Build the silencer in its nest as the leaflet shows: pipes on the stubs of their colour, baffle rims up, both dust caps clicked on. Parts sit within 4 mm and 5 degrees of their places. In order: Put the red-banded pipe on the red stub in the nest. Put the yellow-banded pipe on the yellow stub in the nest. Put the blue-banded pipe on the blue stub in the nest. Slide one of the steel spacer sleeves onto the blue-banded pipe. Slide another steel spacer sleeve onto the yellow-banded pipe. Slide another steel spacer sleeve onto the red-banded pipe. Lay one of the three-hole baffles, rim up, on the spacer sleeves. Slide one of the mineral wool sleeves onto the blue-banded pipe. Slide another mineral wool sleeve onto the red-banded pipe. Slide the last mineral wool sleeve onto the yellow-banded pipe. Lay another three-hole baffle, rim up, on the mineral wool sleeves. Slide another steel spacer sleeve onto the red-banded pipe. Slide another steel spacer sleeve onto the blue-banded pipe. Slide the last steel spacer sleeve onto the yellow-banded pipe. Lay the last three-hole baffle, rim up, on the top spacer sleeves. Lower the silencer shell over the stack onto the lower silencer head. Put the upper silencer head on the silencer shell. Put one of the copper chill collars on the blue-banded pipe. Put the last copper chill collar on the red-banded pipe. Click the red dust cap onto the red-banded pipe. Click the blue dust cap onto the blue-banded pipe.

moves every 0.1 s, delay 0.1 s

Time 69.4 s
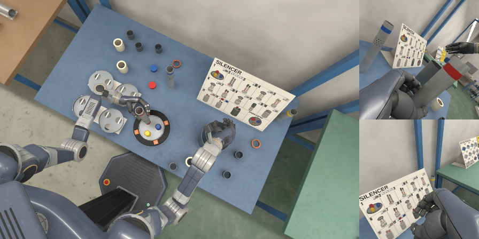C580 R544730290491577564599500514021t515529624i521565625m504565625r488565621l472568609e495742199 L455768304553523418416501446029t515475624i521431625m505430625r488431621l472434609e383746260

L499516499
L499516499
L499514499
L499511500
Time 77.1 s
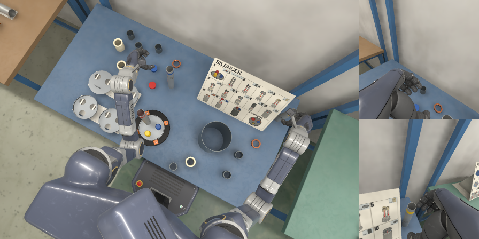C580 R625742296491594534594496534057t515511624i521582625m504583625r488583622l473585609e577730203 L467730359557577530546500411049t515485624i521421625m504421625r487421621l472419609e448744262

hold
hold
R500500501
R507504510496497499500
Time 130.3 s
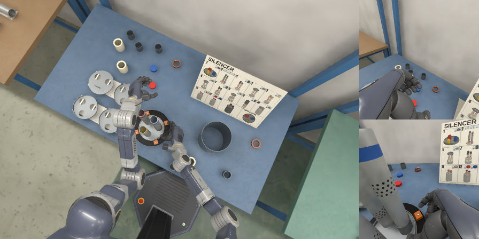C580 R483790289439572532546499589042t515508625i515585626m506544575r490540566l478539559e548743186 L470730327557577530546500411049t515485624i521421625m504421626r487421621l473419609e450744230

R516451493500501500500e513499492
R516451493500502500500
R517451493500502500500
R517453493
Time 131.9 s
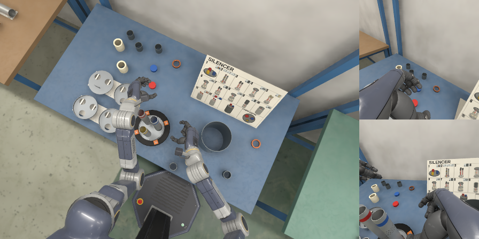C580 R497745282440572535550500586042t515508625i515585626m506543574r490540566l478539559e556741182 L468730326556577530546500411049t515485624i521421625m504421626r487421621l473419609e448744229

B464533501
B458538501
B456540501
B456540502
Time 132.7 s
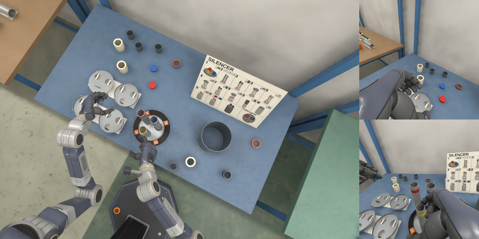C580 R450745265440572535550499587042t515508625i515585626m506543574r490540566l478539559e513741166 L421730309557577530547500412049t515485624i521421625m504421626r487421621l473419609e405744213

B487511500
hold
hold
hold
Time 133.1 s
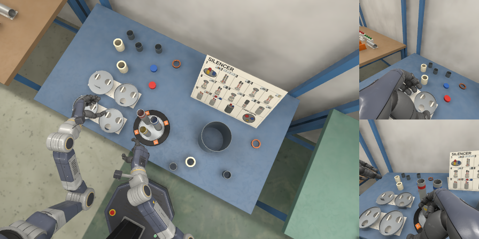C580 R445745263440572535550499587042t515508625i515585626m506543574r490540566l478539559e505741163 L416730307557577530547500412049t515485624i521421625m504421626r487421621l473419609e397744210

hold
hold
hold
hold
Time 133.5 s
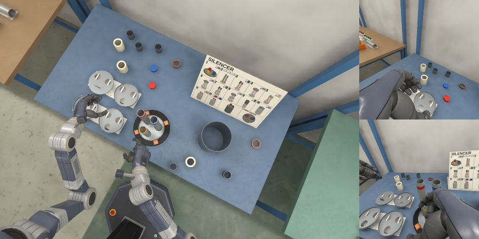C580 R445745263440572535550500587042t515508625i515585626m506543574r490540566l478539559e505741163 L416730307557577530547500412049t515485624i521421625m504421626r487421621l473419609e397744210

hold
hold
hold
R512504497500502500500
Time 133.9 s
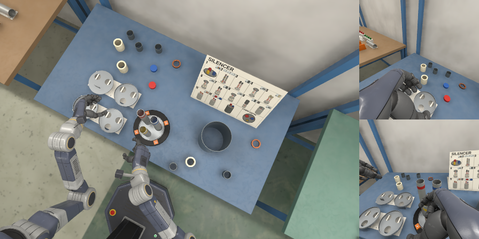C580 R445745263440572535550500587042t515508625i515585626m506543574r490540566l478539559e505741163 L416730307557577530547500412049t515485624i521421625m504421626r487421621l473419609e397744210

R525509496500504500500
R536512496500504500500
R543515496500504500500
R546517497500505500500e494505473
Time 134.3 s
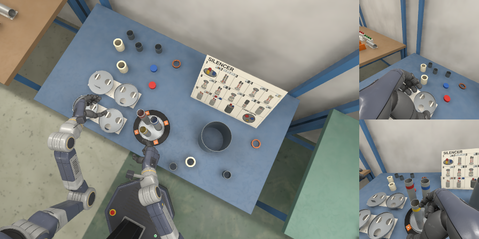C580 R458750262442572538554500584042t515508625i515585626m506543574r490540566l478539559e503743155 L416730307557577530547500412049t515485624i521421625m504421626r487421621l473419609e397744210

R546517499501505500500e495503479
R547516498500505500500
R547516495500505500500
R547516492500504500500
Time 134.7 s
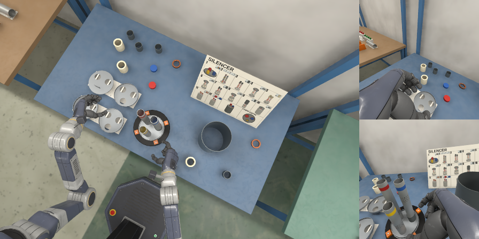C580 R479757262445572542560500580042t515508625i515585626m506543574r490540566l478539559e500745145 L416730307557577530547500412049t515485624i521421625m504421626r487421621l473419609e397744210

R546516489500504500500e494501487
R546515487500505500500
R545515485500505500500
R544515482500504500500
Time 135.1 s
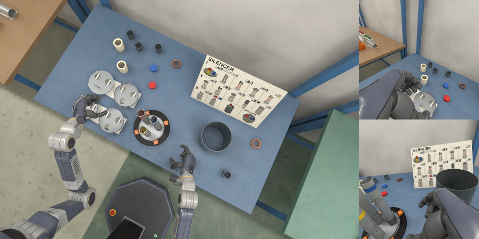C580 R500764257447571546566500575042t515508625i515585626m506543574r490540566l478539559e496746138 L416730307557577530547500412049t515485624i521421625m504421626r487421621l473419609e397744210

R543515479500504500500
R542516476500505500500e491501494
R541516475500505500500
R539516473500504500500
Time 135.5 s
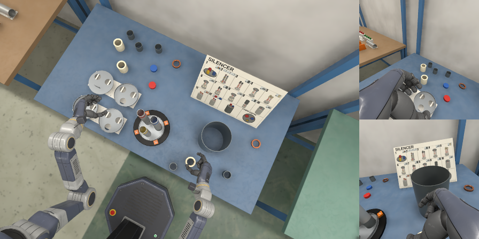C580 R519771248450571550571500570042t515508625i515585626m506543574r490540566l478539559e490747135 L416730307557577530547500412049t515485624i521421625m504421626r487421621l473419609e397744210

R537517471500504500500
R537518471500505500500
R537518470500505500500
R537518472500505500500
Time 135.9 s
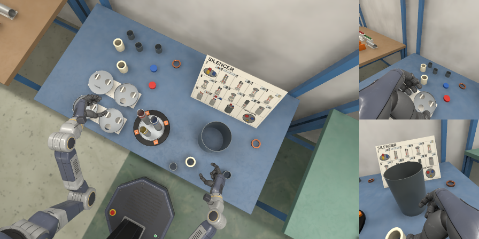C580 R537779236454570554576500565042t515508625i515585626m506543574r490540566l478539559e487747134 L416730307557577530547500412049t515485624i521421625m504421626r487421621l473419609e397744210

R539518475500505500500
R541518479499505500500
R543517482499505500500
R542515484500505499500
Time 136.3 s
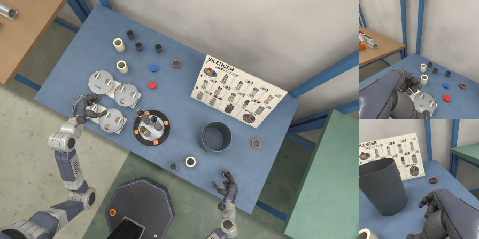C580 R555788226458571557580500560042t515508625i515585626m506543574r490540566l478539559e495746131 L416730307557577530547500412049t515485624i521421625m504421626r487421621l473419609e397744210

R538514485500505499500
R529511488500504500500
R520507492500503500500
R510503495
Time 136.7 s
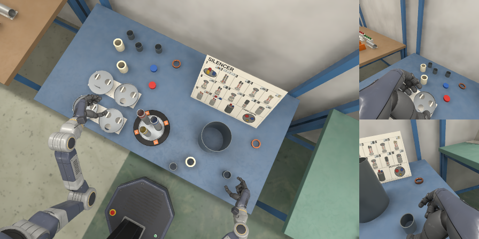C580 R570793220461570559584500554042t515508625i515585626m506543574r490540566l478539559e507742130 L416730307557577530547500412049t515485624i521421625m504421626r487421621l473419609e397744210

hold
hold
hold
R499500500
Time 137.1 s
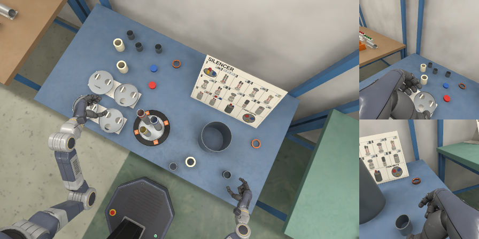C580 R572794219462571560584500554042t515508625i515585626m506543574r490540566l478539559e508742130 L416730307557577530547500412049t515485624i521421625m504421626r487421621l473419609e397744210

R498501501
R494508507
R490515513
R488519517
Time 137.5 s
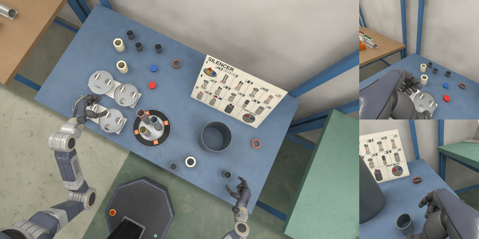C580 R570797222462571560584500554042t515508625i515585626m506543574r490540566l478539559e508742131 L416730307557577530547500412049t515485624i521421625m504421626r487421621l473419609e397744210

R488519517
R489516513
R492511509
R496505504
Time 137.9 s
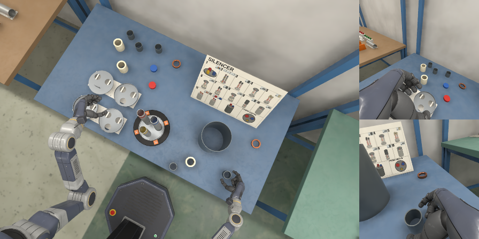C580 R566805229462571559584500554042t515508625i515585626m506543574r490540566l478539559e509742136 L416730307557577530547500412049t515485624i521421625m504421626r487421621l473419609e397744210

hold
hold
R499499500
Rt500503500i500498500
Rt500511500i500490500
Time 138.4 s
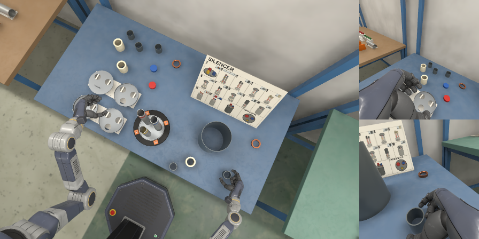C580 R565806229462571560584500554042t515508625i515585626m506543574r490540566l478539559e509742137 L416730307557577530547500412049t515485624i521421625m504421626r487421621l473419609e397744210

hold
Rt500510500i500489500
Rt500509500
Rt500507500i500493500
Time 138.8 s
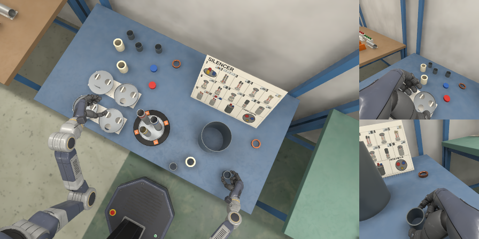C580 R565806230462571560584500554025t515519625i515574626m506543574r490540566l478539559e509742137 L416730307557577530547500412049t515485624i521421625m504421626r487421621l473419609e397744210

Rt501501499i501495499
Rt501507498i501488497m500500497r500500497l501500498
Rt502514496i502482495
Rt501516497i501485496m500500497r500500497l501501497
